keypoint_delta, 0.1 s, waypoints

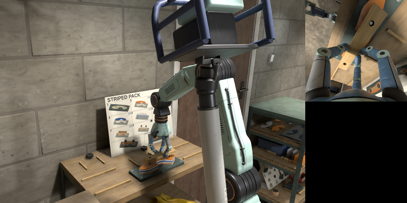R 51 557 1103, 3 100 -6, -62 6 78, 25, tips 0 -29 147, 11 12 143, -11 12 143. Base. Camera 1480, 1 27 96, 100 -2 0

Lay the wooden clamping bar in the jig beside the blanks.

R500517500491501512509499489t500516494i496492496m504492496 B500500500
